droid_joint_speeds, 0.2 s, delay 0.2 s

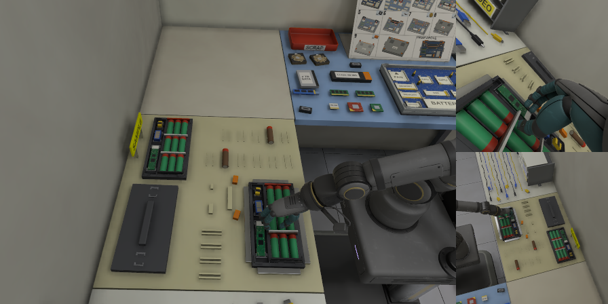R joints 44 -27 58 136 29 17 -4, 426 111 853, 14 0 -99, 99 -1 14, 22, tips 12 22 105, 20 56 105, 6 56 106. Torso joints 381. Base. Camera 566 480 1558, -3 -64 -76, -100 0 4

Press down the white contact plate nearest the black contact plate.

[0.10, 0.08, 0.16, 0.05, -0.02, -0.14, 0.04, 0.72, 0.000, 0.000, 0.000, 0.000, 0.000, 0.000, 0.000, 0.000, 0.000, 0.000, 0.000, 0.000, 0.00]
